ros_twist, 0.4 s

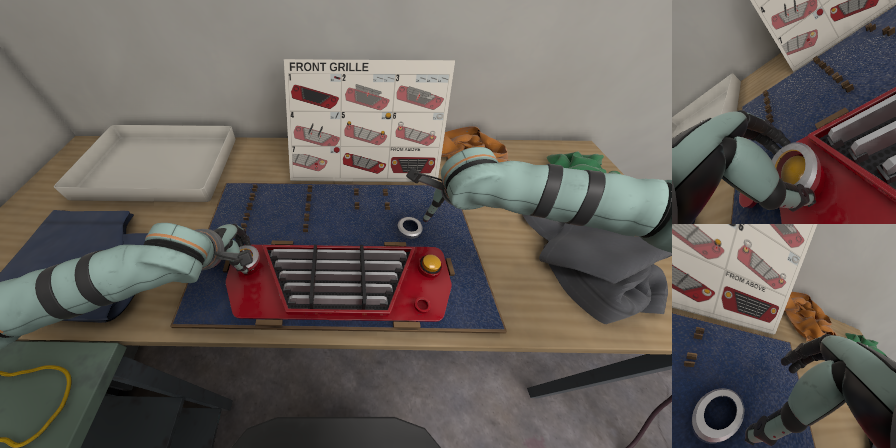R 573 -218 97, 12 16 -98, 82 -58 0, 73, tips 13 -4 104, 18 82 106, 3 82 105. L 469 189 57, 4 -19 -98, -98 -19 0, 50, tips 13 -7 105, 18 -69 105, 3 -70 105. Base. Head 0 41. Camera 166 0 539, 62 0 -78, 0 -100 0

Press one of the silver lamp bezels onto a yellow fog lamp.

right_twist: {linear: {x: 0.000, y: 0.000, z: 0.000}, angular: {x: 0.00, y: 0.00, z: 0.00}}
right_gripper: {position: 0.073}
right_thumb: {thumb_x: 0.000, thumb_y: 0.000, thumb_z: 0.000}
right_index: {index_x: 0.000, index_y: 0.000, index_z: 0.000}
right_middle: {middle_x: 0.000, middle_y: 0.000, middle_z: 0.000}
left_twist: {linear: {x: 0.000, y: 0.000, z: -0.040}, angular: {x: 0.00, y: 0.00, z: 0.00}}
left_gripper: {position: 0.035}
left_thumb: {thumb_x: 0.000, thumb_y: 0.000, thumb_z: 0.000}
left_index: {index_x: 0.000, index_y: 0.000, index_z: 0.000}
left_middle: {middle_x: 0.000, middle_y: 0.000, middle_z: 0.000}
cmd_vel: {linear: {x: 0.000, y: 0.000}, angular: {z: 0.000}}
head: {pan: 0.00, tilt: 0.00}
